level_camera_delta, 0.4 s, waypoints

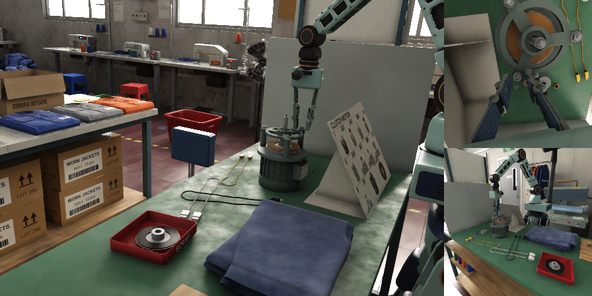R 285 308 1273, 0 100 0, -93 0 37, 28. Base. Camera 520, 1 31 95, 100 -5 0

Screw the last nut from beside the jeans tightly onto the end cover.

R501500501500431500472 B500500500
